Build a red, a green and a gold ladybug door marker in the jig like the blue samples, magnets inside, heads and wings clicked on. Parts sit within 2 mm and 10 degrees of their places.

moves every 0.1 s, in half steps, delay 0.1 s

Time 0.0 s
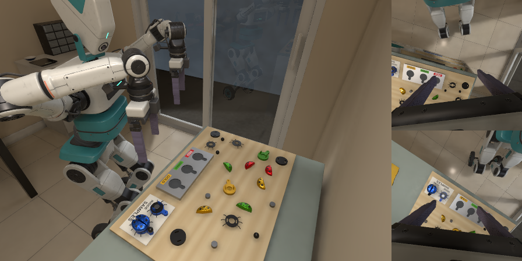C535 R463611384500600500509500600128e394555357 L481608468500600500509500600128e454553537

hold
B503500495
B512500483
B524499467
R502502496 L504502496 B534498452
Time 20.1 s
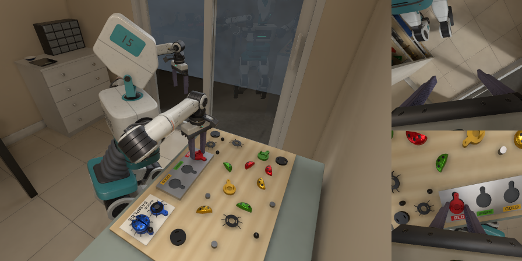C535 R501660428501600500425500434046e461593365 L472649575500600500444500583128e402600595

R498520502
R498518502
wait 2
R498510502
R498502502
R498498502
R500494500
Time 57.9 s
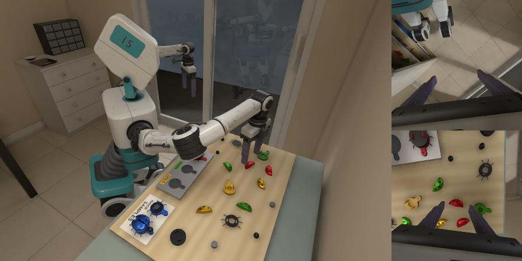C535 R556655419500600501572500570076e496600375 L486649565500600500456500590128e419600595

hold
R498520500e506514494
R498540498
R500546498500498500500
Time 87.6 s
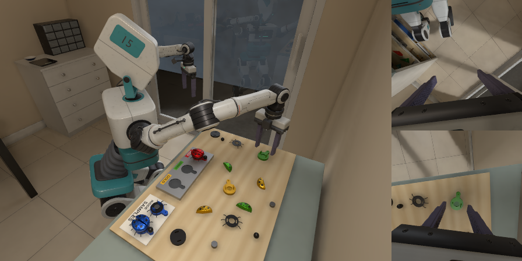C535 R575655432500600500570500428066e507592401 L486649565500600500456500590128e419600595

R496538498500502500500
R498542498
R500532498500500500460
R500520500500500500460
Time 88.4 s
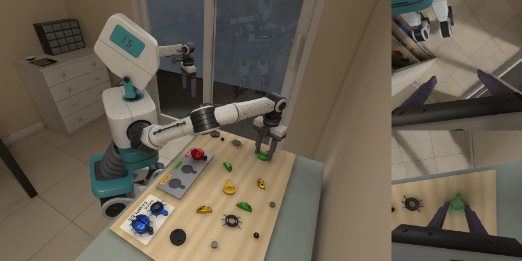C535 R574664432500600500569500428046e508594398 L486649565500600500456500590128e419600595

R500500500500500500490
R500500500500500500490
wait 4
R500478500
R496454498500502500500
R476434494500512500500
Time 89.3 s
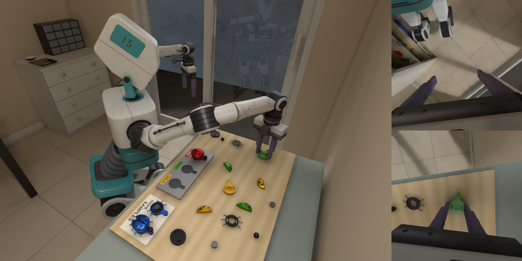C535 R574659432500600500569500427046e507593399 L486649565500600500456500590128e419600595

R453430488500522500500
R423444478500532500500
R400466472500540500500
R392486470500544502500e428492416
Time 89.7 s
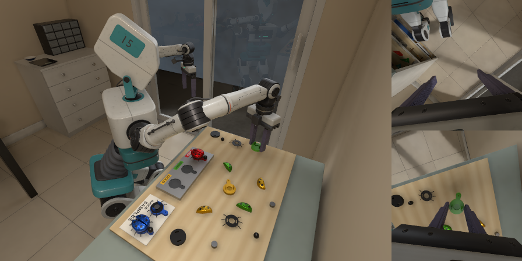C535 R559647428501600500551499414047e494586388 L486649565500600500456500590128e419600595

R390496470500548504490
R392500470500550504490
R390500470500552502490
R390500470500554502500
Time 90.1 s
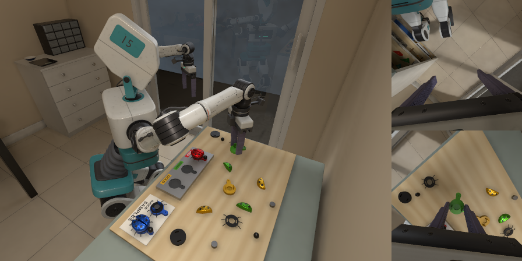C535 R535646421501600500516500401046e479587372 L486649565500600500456500590128e419600595

R392500470500552502500
R392502470500550504500
R390504470500550504500
R388508470500546502500
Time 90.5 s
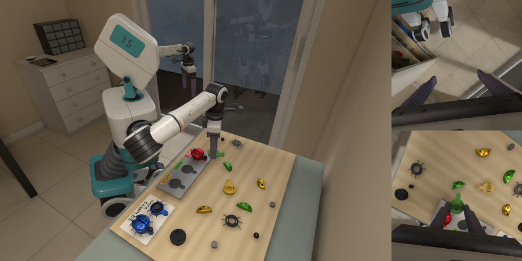C535 R509647414501600500473501404046e461593360 L486649565500600500456500590128e419600595

R390514470500542502500
R410528473500534502500
R433542481500524504500
R463544489498514504500
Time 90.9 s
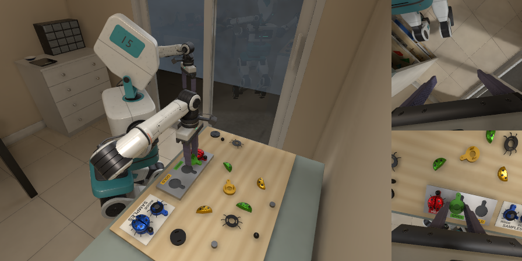C535 R492653410501600501454501411046e442600354 L486649565500600500456500590128e419600595

R486536497
R498524500
R500512500
R502504500
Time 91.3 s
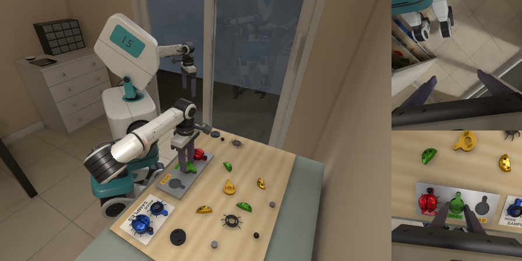C535 R490658409500600500452499412046e441601354 L486649565500600500456500590128e419600595

R502502500
hold
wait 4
R498502500
R498504500
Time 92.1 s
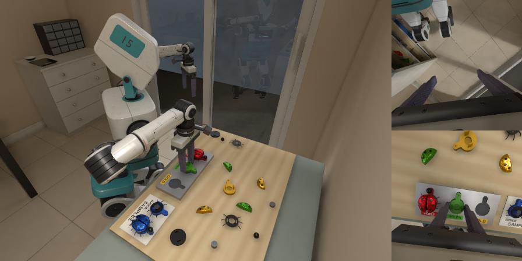C535 R490659409500600500452500412046e441601354 L486649565500600500456500590128e419600595

R500506500
R500510500
R500512500
R500510500
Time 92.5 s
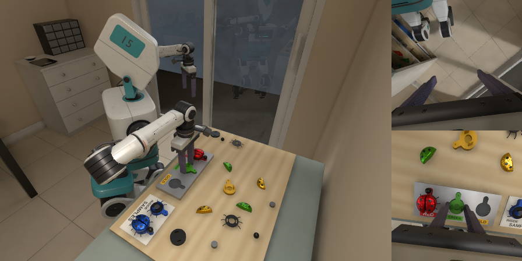C535 R490661409500600500452499412046e441602354 L486649565500600500456500590128e419600595

hold
hold
R500502500500500500511
hold
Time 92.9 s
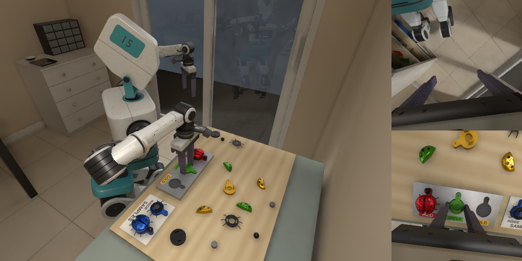C535 R490661409500600500452500412046e441602353 L486649565500600500456500590128e419600595

hold
hold
R500496500
R500478500
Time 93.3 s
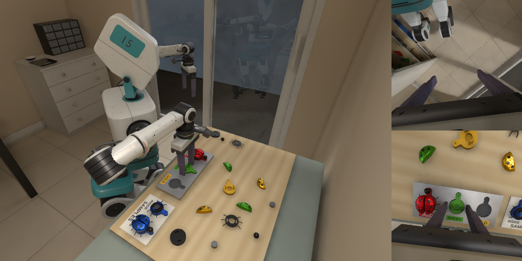C535 R490661409500600500452500412057e441602353 L486649565500600500456500590128e419600595

R502456496
R508442477502496500500
R516440449502490500481
R526456422500486500500
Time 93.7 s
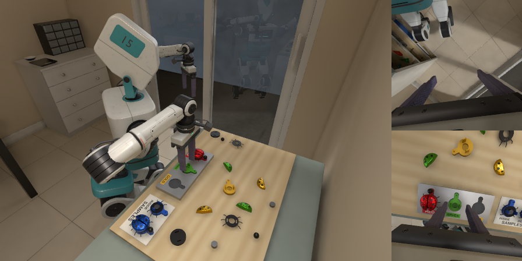C535 R492650404500600501455501411057e439602353 L486649565500600500456500590128e419600595

R533476402498482500500e482518495
R536490392498480500500e478512498
R534496388498478500500e480506501
R535500386498476500500e488500501
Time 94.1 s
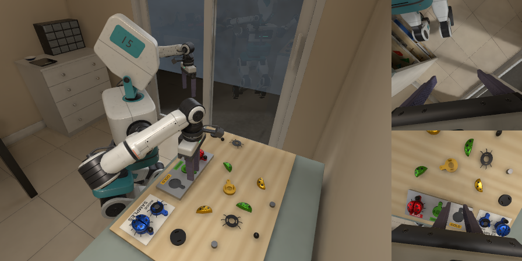C535 R499646381500600501468501405038e435606352 L486649565500600500456500590128e419600595

R536502388498476500500e496492504
R536502388496476498500e506490504
R536502388496476498500e514486505
R537504386496476498500e524484504
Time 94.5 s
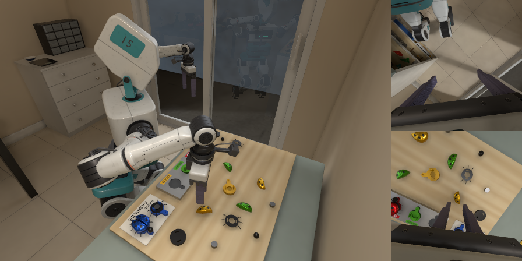C535 R507646357500600502486502401038e436604353 L486649565500600500456500590128e419600595

R536510388496480500500e532484504
R533518404496484500500e532486504
R528524422496488500500e528500498
R518528447496492498500e519508493
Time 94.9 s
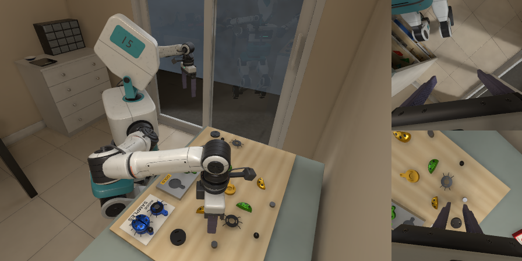C535 R513649337499600501498501400038e444602353 L486649565500600500456500590128e419600595

R510532471498494498500
R505524486
R502516496
hold
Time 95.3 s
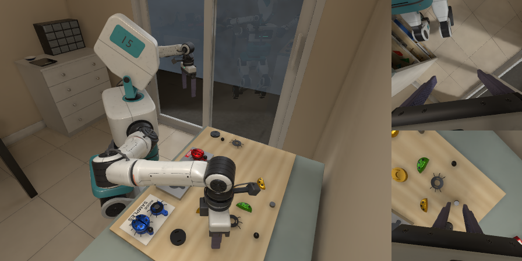C535 R515655333500600501501501400038e444604352 L486649565500600500456500590128e419600595

hold
hold
R500518500
R500536502
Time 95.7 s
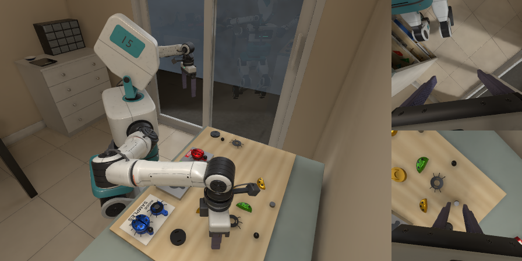C535 R515656333500600500501500400038e444605352 L486649565500600500456500590128e419600595

R500540502
R500532500500500500462
R500520500
hold
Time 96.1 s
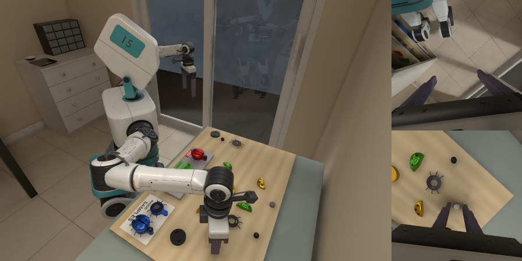C535 R515663333500600500501500400038e443607351 L486649565500600500456500590128e419600595

hold
hold
R500500500
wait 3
R500478500
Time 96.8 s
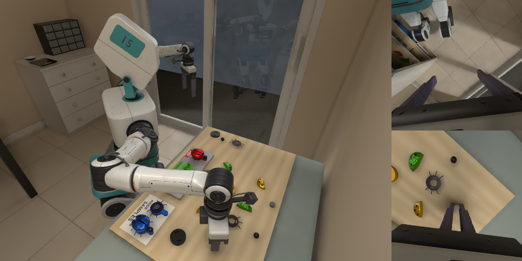C535 R515663333500600500501500400017e443607351 L486649565500600500456500590128e419600595

R498452504500496500500
R492434525500488500500
R484432551500478500500
R474446578500470500500
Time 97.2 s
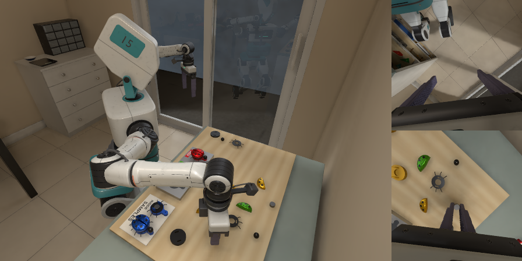C535 R514653337500600500507500400017e442603353 L486649565500600500456500590128e419600595

R466468600500462502500
R464486610502456502500
R464496612502452500500
R464500612504450500500e482518495
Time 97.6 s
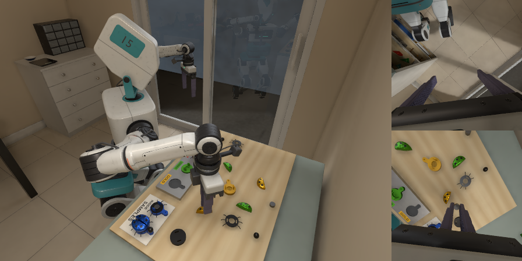C535 R507646358500600499536499407017e434602354 L486649565500600500456500590128e419600595

R464500612504450502500
R464500612502452502500
R464502612502452500500
R463504614504454500500
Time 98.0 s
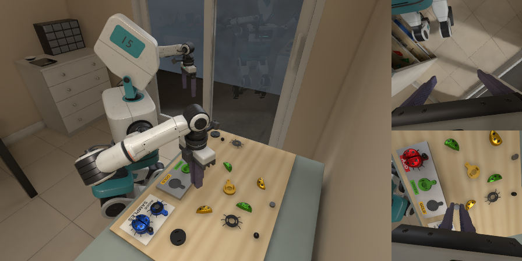C535 R499646382500600498568499426017e434604354 L486649565500600500456500590128e419600595

R465506614504460502500
R468512600504468502500
R474520582504476502500
R484528551504488500500
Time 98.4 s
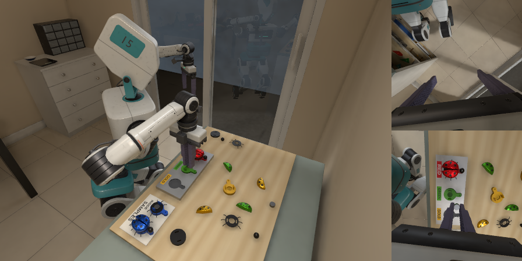C535 R492648404500600499585499448017e442601354 L486649565500600500456500590128e419600595

R494530522504496500500
R500522506
R502514502
R502506500
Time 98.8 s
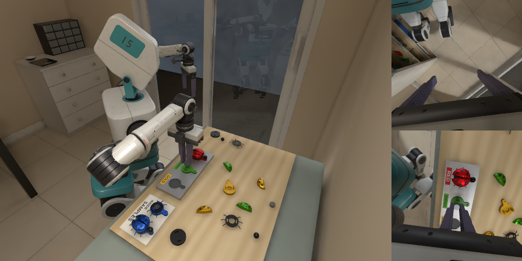C535 R490654409500600500587500451017e443603353 L486649565500600500456500590128e419600595

hold
hold
R500500500
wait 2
R500502500
R500506502498498500500e498494502
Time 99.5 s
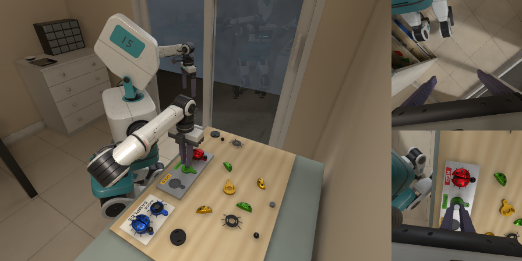C535 R490654409500600500587500451017e443603353 L486649565500600500456500590128e419600595

R500510502
R500516500500500500500
R500518500
R500518500
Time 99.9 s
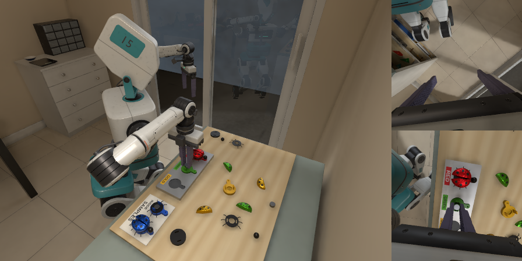C535 R490657409500600500587500451017e442603353 L486649565500600500456500590128e419600595

R500516500
R500514500
hold
hold
